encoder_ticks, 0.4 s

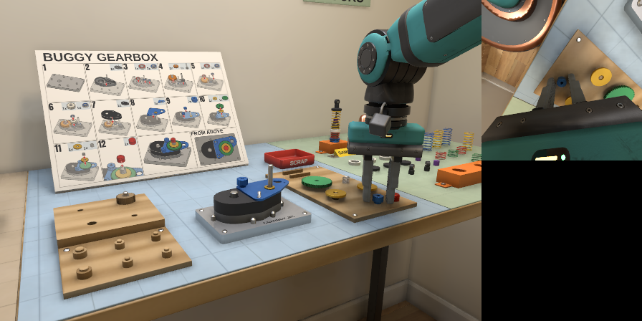R joints 33 -22 133 0 68 28, 353 -192 823, 0 0 -100, 88 48 0, 26. Camera 132 411 1044, 64 -73 -26, -75 -66 0
2428,1802,3567,2049,2823,2368,26

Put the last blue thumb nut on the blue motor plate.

2426,1801,3561,2048,2831,2352,0
